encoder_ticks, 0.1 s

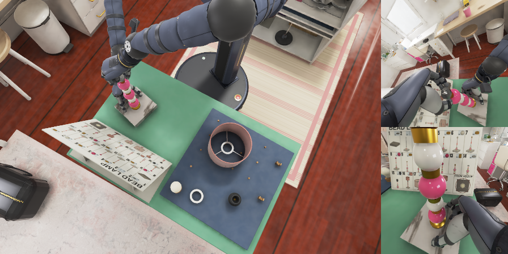R joints 55 23 -96 74 39 -16 77, 549 40 43, -14 57 -81, 97 23 0, 58, tips 16 -3 125, 15 97 126, 6 43 75, -10 41 66, -22 39 59. L joints 126 20 -143 107 73 -20 66, 543 57 297, 0 0 -100, -83 56 1, 30, tips 15 -24 124, 23 -69 126, 7 -70 125, -10 -40 66, -22 -39 59. Torso joints 742. Base. Camera 602 554 1081, -18 -24 -95, -80 60 0
2674,2305,957,2887,2496,1866,2926,58,16,-3,125,15,97,126,6,43,75,-10,41,66,-22,39,59,3486,2270,419,3270,2884,1819,2797,30,15,-24,124,23,-69,126,7,-70,125,-10,-40,66,-22,-39,59,742,0,0,2048

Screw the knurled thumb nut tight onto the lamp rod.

2659,2297,960,2864,2483,1875,2923,43,6,8,125,13,93,126,6,43,75,-10,41,66,-21,39,59,3439,2276,511,3289,2790,1594,3058,31,15,-24,124,23,-69,126,7,-70,125,-10,-40,66,-22,-39,58,742,0,0,2048
